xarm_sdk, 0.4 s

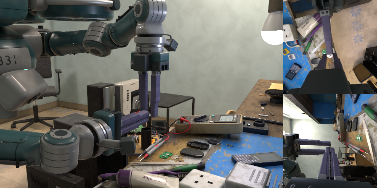R 453 98 107, 14 99 0, -5 1 -100, 2. L 457 119 117, -1 0 -100, -99 14 1, 19. Camera 731 -412 290, -47 85 -22, 87 48 0
right.set_servo_cartesian([453.1, 97.9, 107.2, -90.1, 3.0, -7.8])
right.set_gripper_position(21)
left.set_servo_cartesian([457.3, 119.4, 117.3, 179.6, -0.2, -98.3])
left.set_gripper_position(206)

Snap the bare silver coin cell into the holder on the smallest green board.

right.set_servo_cartesian([452.9, 98.1, 107.1, -90.1, 3.0, -7.8])
right.set_gripper_position(148)
left.set_servo_cartesian([457.1, 119.5, 117.2, 179.6, -0.2, -98.3])
left.set_gripper_position(116)
